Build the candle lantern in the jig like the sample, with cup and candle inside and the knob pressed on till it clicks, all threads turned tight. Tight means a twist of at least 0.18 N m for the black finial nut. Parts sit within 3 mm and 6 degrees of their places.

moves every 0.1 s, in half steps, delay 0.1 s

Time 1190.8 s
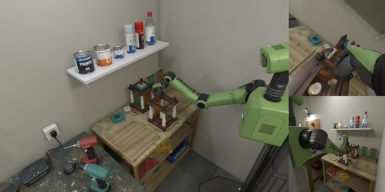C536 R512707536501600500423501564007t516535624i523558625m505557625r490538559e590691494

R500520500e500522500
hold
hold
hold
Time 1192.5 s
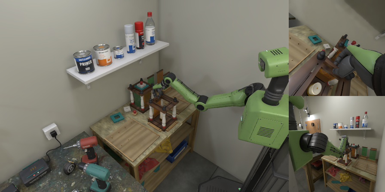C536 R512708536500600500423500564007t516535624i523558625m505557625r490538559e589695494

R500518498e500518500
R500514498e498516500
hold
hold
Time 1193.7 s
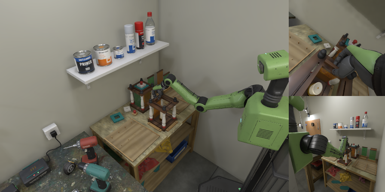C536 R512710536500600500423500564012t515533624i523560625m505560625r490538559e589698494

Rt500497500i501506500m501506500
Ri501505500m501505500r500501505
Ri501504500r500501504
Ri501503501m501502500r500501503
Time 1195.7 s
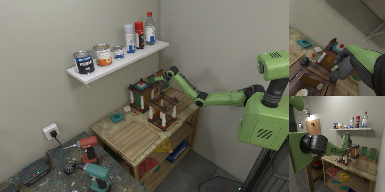C536 R517695551492599510430487571026t515527624i524568625m506567625r490540566e592692502

R547514604523518517500
R551520600523516515500
R557522597525514515500
R563522595527512513500
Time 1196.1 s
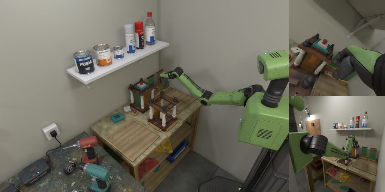C536 R526698571485596525441471575026t515527624i524568625m506567625r490540566e601696509

R567520591527510513500
R572516589529508513500
R576512584533502512500
R582502578537496512500
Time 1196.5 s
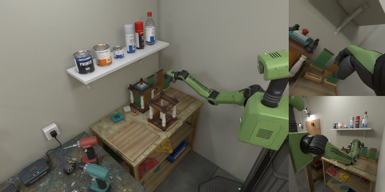C536 R540701590479587545449451570026t515527624i524568625m506567625r490540566e618701516

R583494568539490512500
R577486550539482510500
R562482535534476506500
R543482516526478503500
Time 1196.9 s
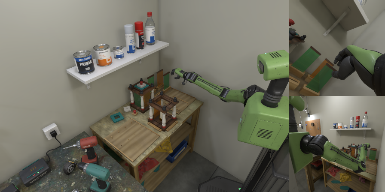C536 R556699604467569564448430549026t515527624i524568625m506567625r490540566e643701522

R524486505516482501500
R510492500508490500500
hold
R498500498
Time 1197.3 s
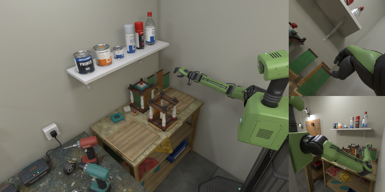C536 R560697605460562568444425535026t515527624i524568625m506567625r490540566e655696525

hold
hold
hold
B500500504
B500500516
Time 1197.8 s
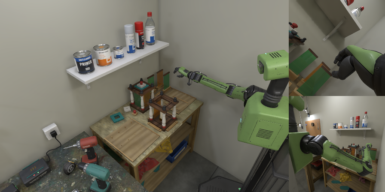C536 R560697605460562568444425536026t515527624i524568625m506567625r490540566e655696525

B500500529
R496500498 B500500531
B500500519
R502500500 B505500505
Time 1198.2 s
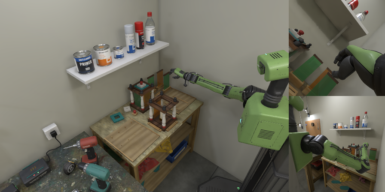C536 R547697599456562565442425532026t515527624i524568625m506567625r490540566e647696525

B516500499
B531500498
B544500499
B553500499
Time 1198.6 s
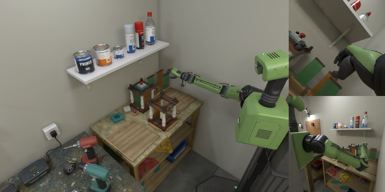C536 R541696600455562564442425531026t515527624i524568625m506567625r490540566e640696527

B560500499
B564500499
B564500500
B560500500
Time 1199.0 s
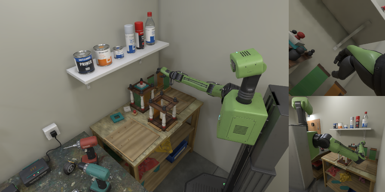C536 R517697608455562564442425532026t515527624i524568625m506567625r490540566e617696535

R500498500 B554500500
B545500499
B533500500
B519500500
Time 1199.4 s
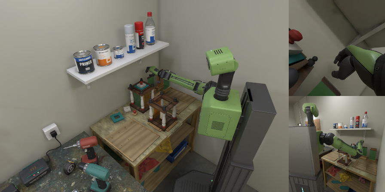C536 R495697616456562564441425532026t515527624i524568625m506567625r490540566e595696543

B507500497
B500500484
B499500467
R504500502 B500500456
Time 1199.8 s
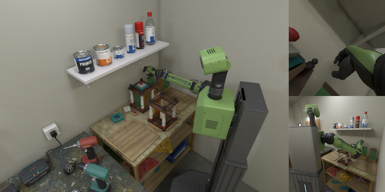C536 R496697620457562566442425533026t515527624i524568625m506567625r490540566e596696544

B500500459
B500500474
hold
R496498496
